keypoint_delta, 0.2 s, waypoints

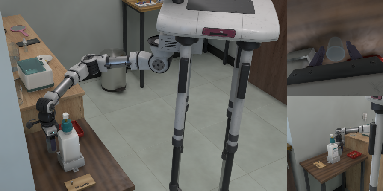R -435 1165 1432, 0 100 0, -50 0 86, 64. Base. Camera 1204, 0 53 85, 100 -1 0

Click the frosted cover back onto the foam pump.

R500503500 B500500500
